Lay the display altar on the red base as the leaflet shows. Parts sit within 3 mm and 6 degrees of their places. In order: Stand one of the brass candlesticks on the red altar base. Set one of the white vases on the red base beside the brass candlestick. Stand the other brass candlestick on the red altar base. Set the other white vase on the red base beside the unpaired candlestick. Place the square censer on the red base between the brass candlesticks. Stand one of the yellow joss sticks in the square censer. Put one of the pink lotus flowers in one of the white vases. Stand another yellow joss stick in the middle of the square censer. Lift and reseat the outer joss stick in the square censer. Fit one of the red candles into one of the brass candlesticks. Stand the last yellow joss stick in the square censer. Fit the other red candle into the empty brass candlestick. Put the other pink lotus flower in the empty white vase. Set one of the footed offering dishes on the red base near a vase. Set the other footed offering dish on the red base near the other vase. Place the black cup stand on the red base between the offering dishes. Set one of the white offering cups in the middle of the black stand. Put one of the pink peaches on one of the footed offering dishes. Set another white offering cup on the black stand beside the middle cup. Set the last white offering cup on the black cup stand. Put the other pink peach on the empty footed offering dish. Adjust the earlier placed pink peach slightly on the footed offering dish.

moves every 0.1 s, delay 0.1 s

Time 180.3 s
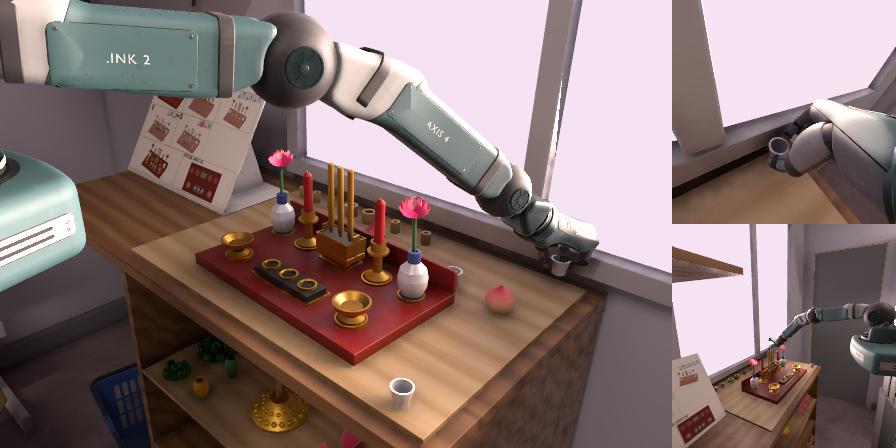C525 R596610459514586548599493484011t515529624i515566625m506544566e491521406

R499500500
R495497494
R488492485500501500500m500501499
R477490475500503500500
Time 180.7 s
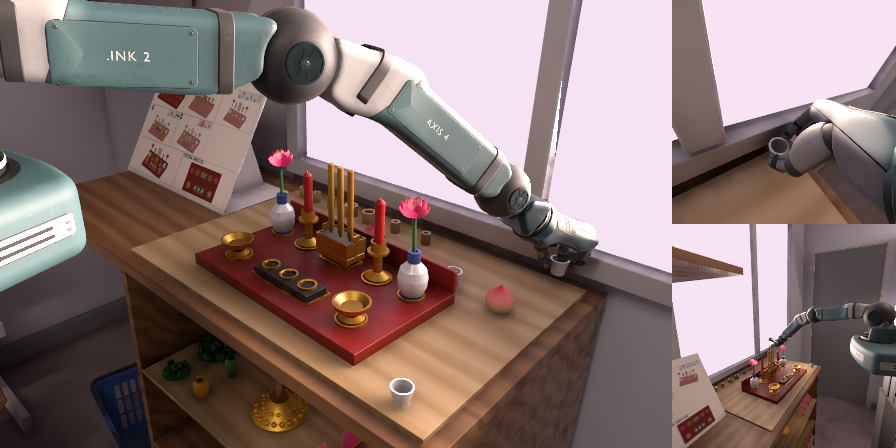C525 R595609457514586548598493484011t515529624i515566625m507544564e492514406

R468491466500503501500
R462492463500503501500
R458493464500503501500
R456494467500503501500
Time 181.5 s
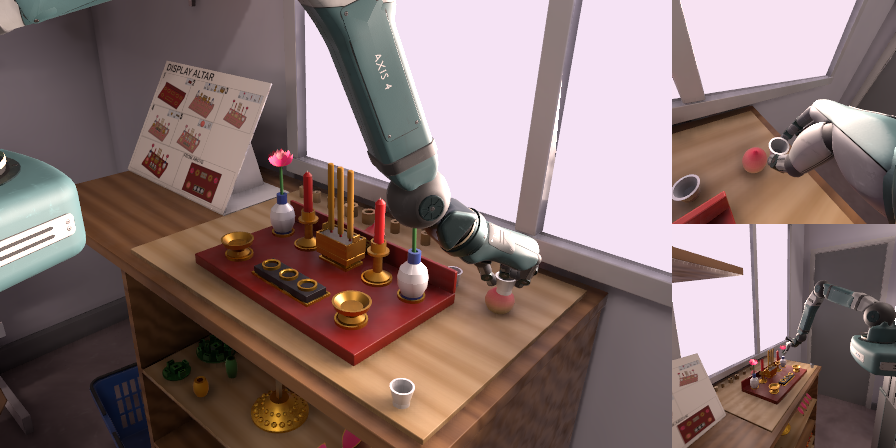C525 R560602430518586548597494475011t515529624i515566625m507544563e486479397

R447496489500499501500
R446497495500498501500
R445497502500496501500
R446498509500494501500
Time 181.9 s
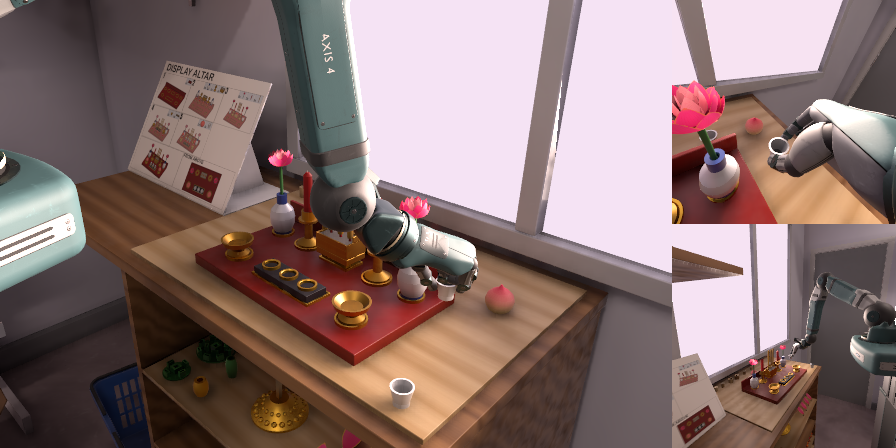C525 R536600425517586548597494477011t515529624i515566625m507544563e481472398

R447498514500493501500
R448499519500492501500
R449499524500490501500
R451500528500489501500
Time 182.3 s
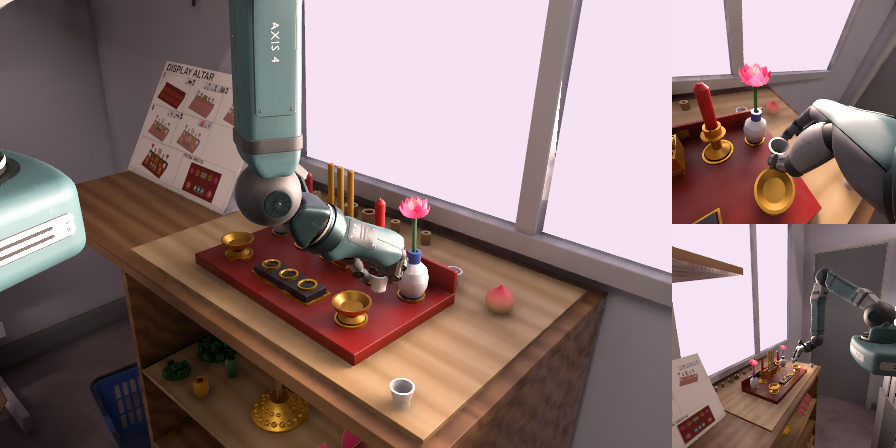C525 R513599431510586550599495488011t515529624i515566625m507544563e476469405

R453502531500488501500
R455504534500487501500
R458506535500486501500
R467510529500489500500
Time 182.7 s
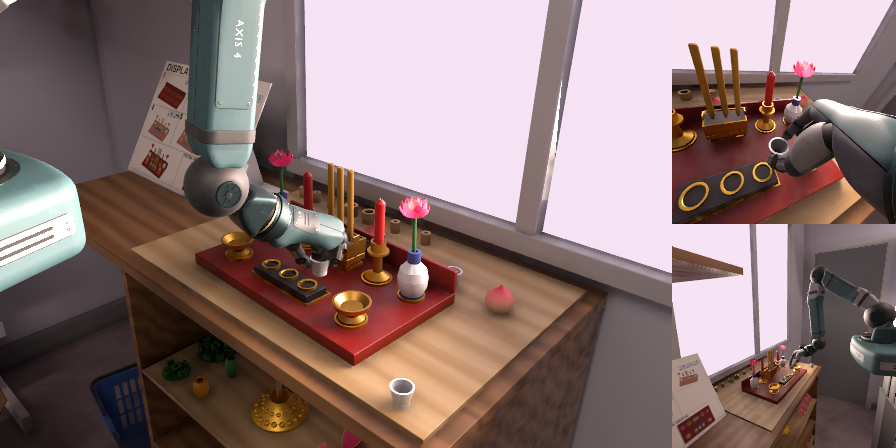C525 R493600444500586550600496507011t515529624i515566625m507544563e469470418

R478515520501492500500
R488514512
R495510505
R499506501
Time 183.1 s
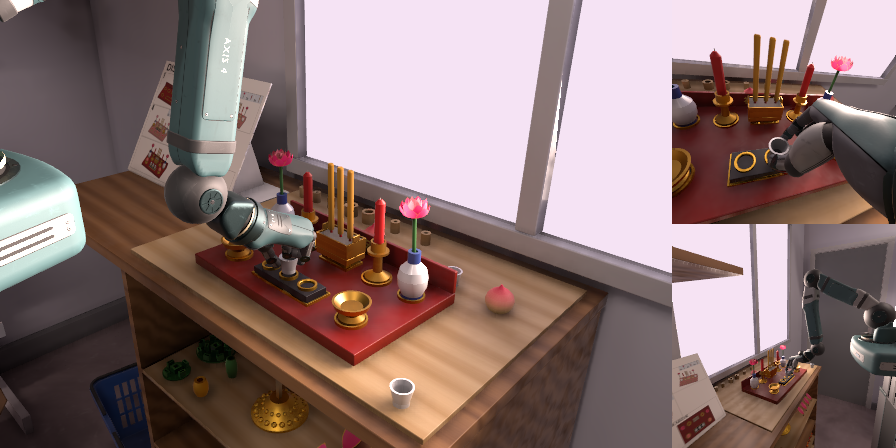C525 R485606451495586551598496517011t515529624i515566625m507544563e468476424

R500503500
R500502500
hold
hold
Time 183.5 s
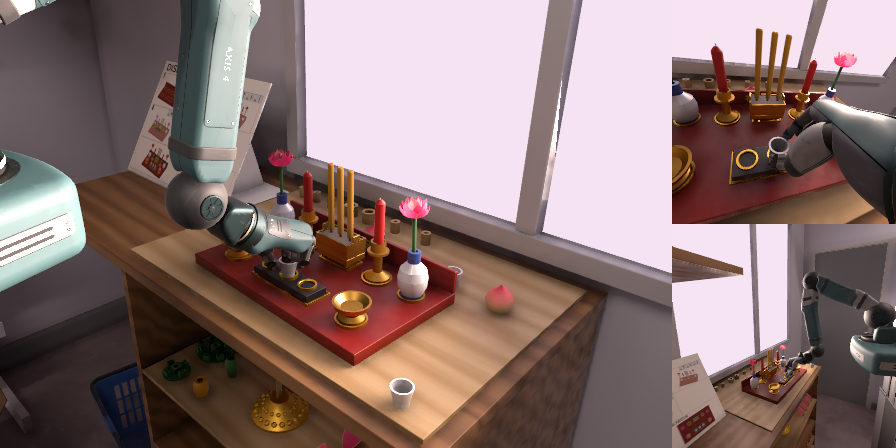C525 R485607451495586551599496517011t516529624i515566625m507544563e468477425

hold
Rt500505499i501495499
Rt500501500i500499500
Rt500498500i500502500
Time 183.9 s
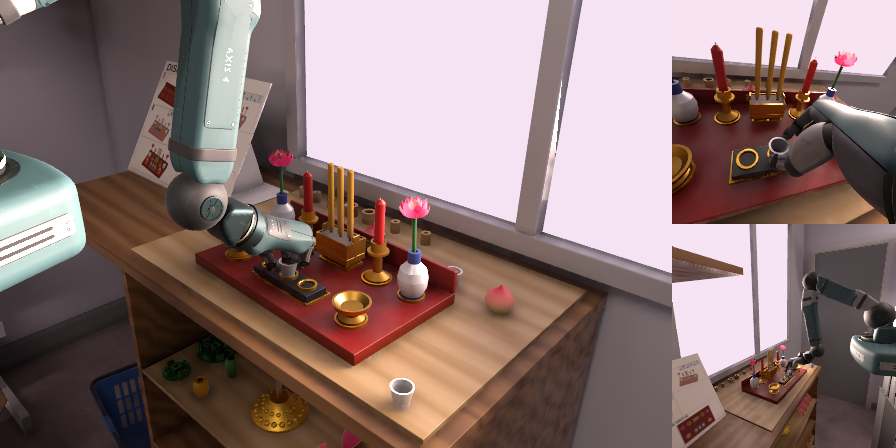C525 R485607451495586551599496517011t515529624i515566625m507544563e468477425

Rt500496500i500504500
Rt500493500i500507500m500500502
Rt500493500m500499506
Ri500503500m500499507
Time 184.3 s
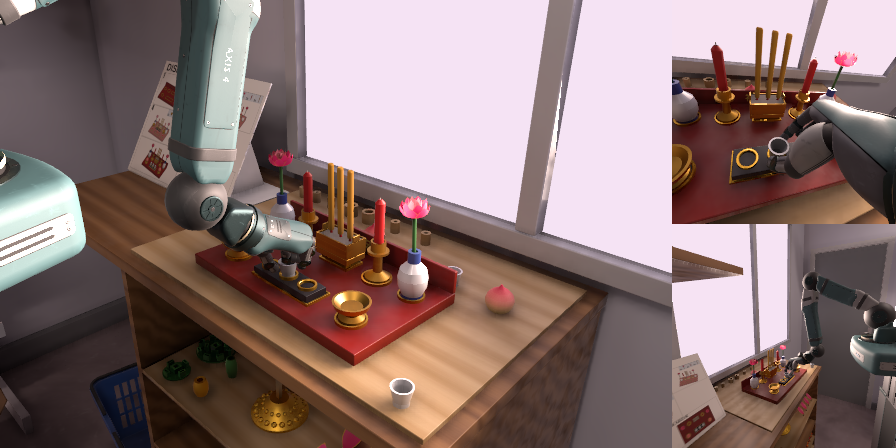C525 R485607451495586551599496517020t515523624i515572626m506544564e468477425

Rm500499507
R501496499m500500505
R503488497499501500500
R504485496
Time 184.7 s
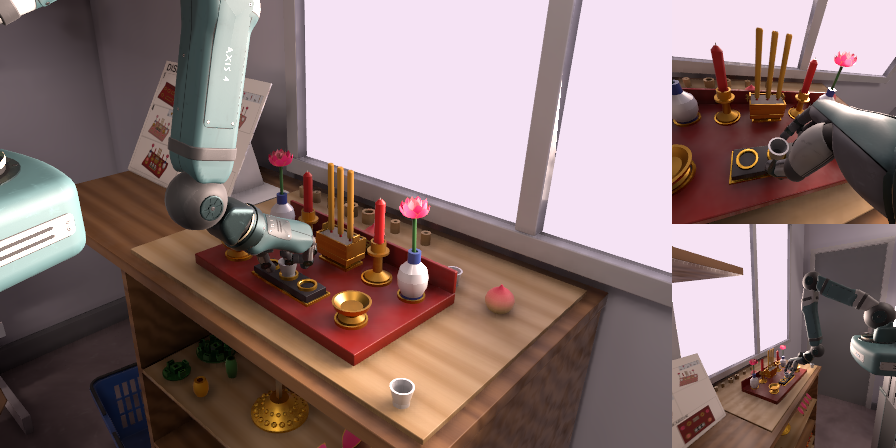C525 R485606451495586551599496516023t515520624i515574626m507543573e468475423

R502490497m500500501
hold
hold
hold
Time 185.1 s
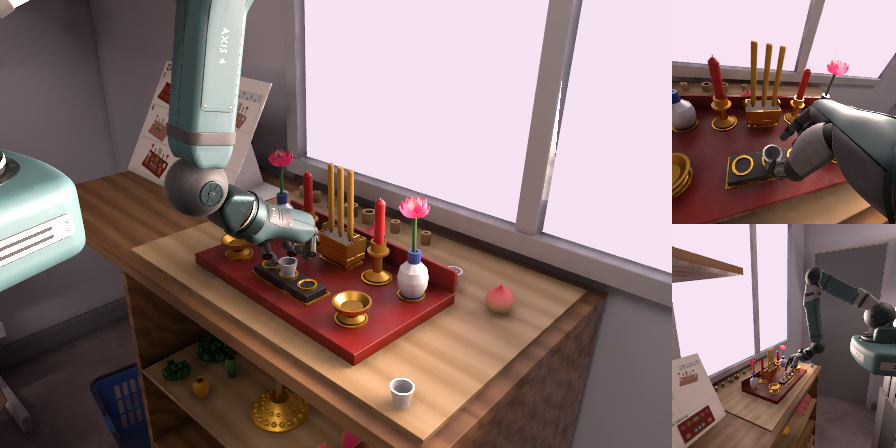C525 R486602450495586550599496516023t515520624i515574626m507543574e467472422

Rt500497501i500503501m500500503
Rt500489502i501513502m499501516
Rt500478501i503520501m498518538
Rt500474498i506522498m499550545
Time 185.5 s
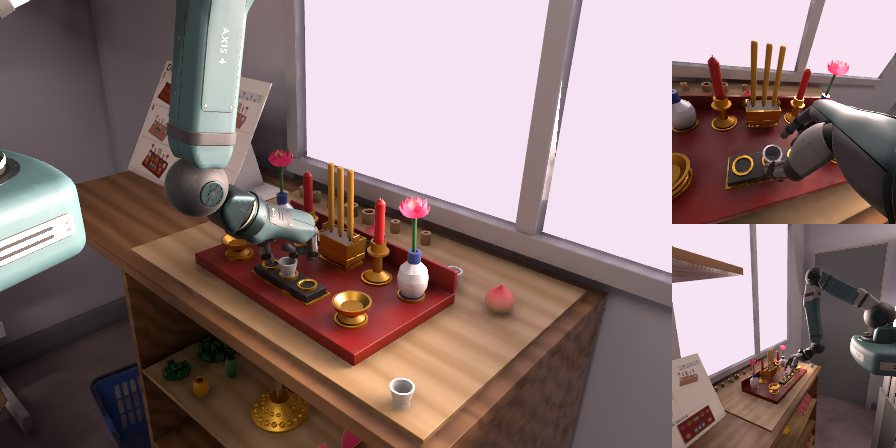C525 R486602450495586550599496516043t515508626i516587628m505545594e467472422

Rt500479497i506519497m501555532
Ri506512497m502537512
Ri503505499m501521500
hold
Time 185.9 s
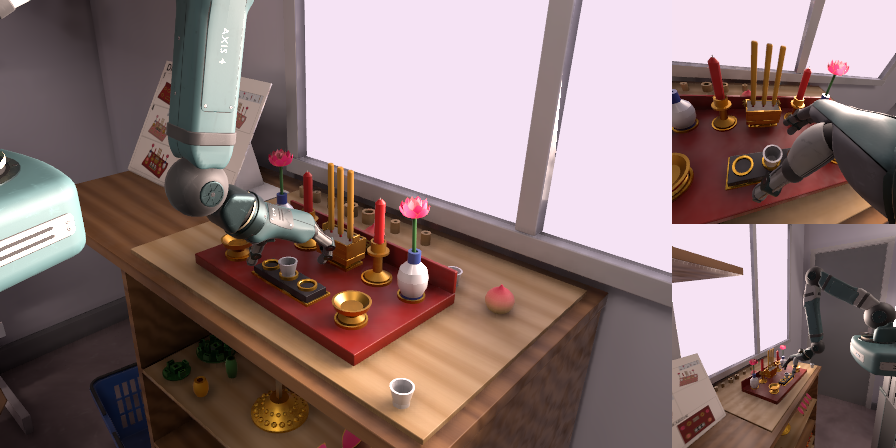C525 R486602450495586550599496516096t515488623i523606624m506600626e467472422

R501500500t500503501i500496501m500499499
R506498494500502500500t500512501i500488501m500489500
R513495486499505500500t500511501i500486501m500488500
R524495478498507500500t500513500i500489500m500488500
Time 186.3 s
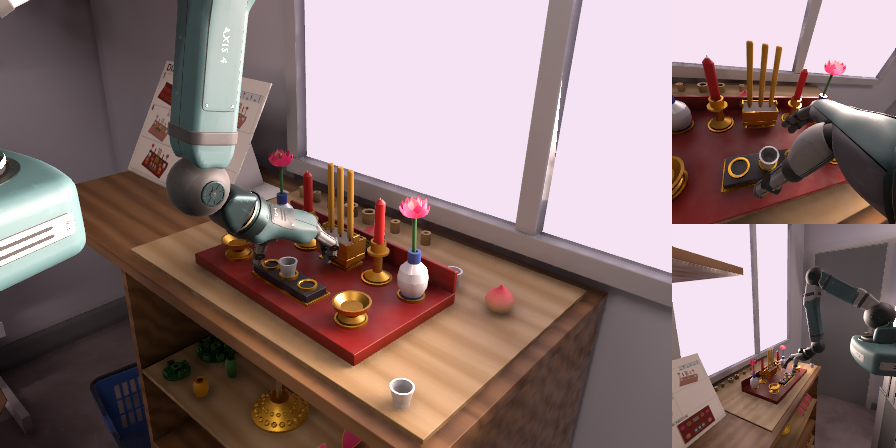C525 R489601447497587550599496512082t515498624i523594626m506595625e468471419

R535497471496509500500t500511500i500490500m500490500
R542499470494508500500t500504500i500499500m500498500
R545500471493507501500t500503500i500499500m500498500
R548501475493506501500t500502500i500499500
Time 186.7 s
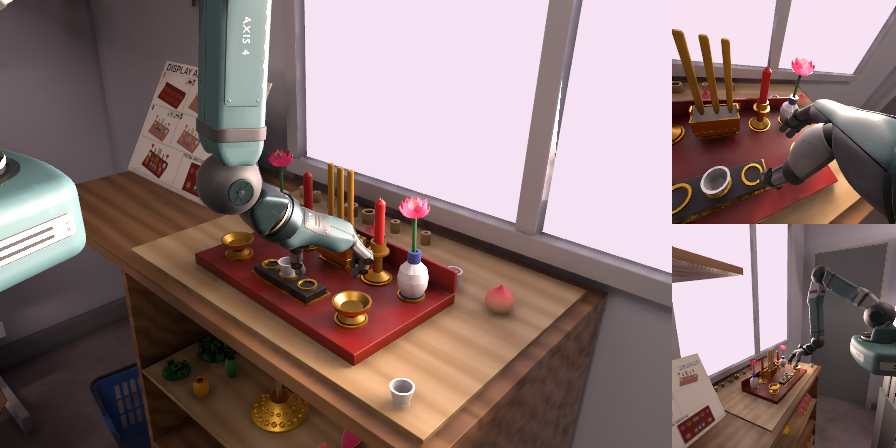C525 R506601435502590543600498501067t515506624i523588626m506588625e473468408

R551501479492504501500t500507500i500496500m500496500
R553501485491501502500t500501500i500501500m500499500
R554501491491499502500t500504500i500499500m500497500
R554502498492497502500t500499500m500499500
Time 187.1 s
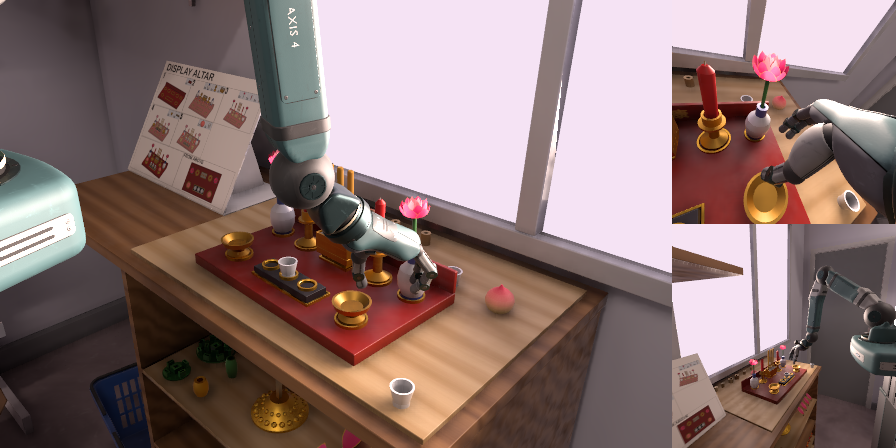C525 R528602429500595532600501499061t515510624i523586626m506585625e478468400

R554503504493496503500
R553503509493495503500
R552503514494494502500
R549503519495494501500
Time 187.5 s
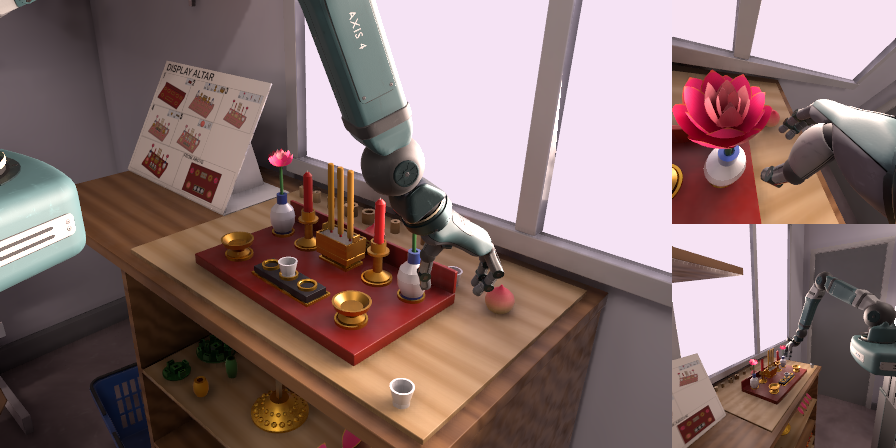C525 R551604433493597521600505506060t515509624i523585626m506584625e483477400

R546503521496495501500
R536504519498496500500
R524504514499498499500
R512502508500499499500
